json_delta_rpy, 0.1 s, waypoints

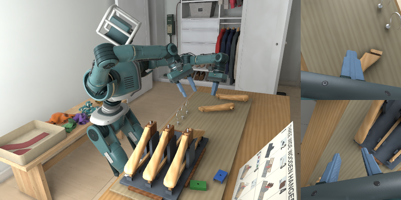R 500 -117 272, 47 -1 -88, -62 -71 -33, 44. L 536 202 148, -9 -40 -91, -83 54 -16, 0. Base. Camera 837 -1083 678, -45 80 -40, 88 47 -6

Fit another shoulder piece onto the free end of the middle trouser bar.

{"right": {"position": {"x": 0.3, "y": -0.4, "z": -0.4}, "rotation": {"roll": 0.1, "pitch": 0.1, "yaw": -0.1}}, "left": {"position": {"x": -0.1, "y": 3.7, "z": -3.9}, "rotation": {"roll": 2.6, "pitch": -1.7, "yaw": -1.5}, "grip": 0.36}, "base": {"forward": 0.0, "left": -0.3, "turn_left": 0.0}}
